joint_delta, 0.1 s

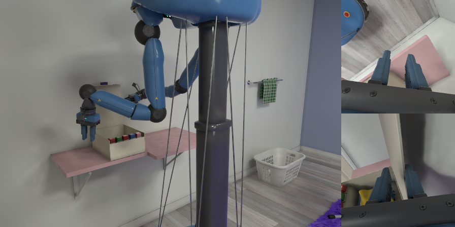R joints -7 34 52 75 -68 92, 688 59 285, 24 93 -27, 97 -25 -1, 28. L joints 62 -10 127 11 -110 -107, 264 456 211, 19 0 -98, 75 64 15, 30. Torso joints 824. Base. Camera -844 839 556, 76 -61 -21, -63 -78 -1

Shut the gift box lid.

R502496504507491478495 B500500500
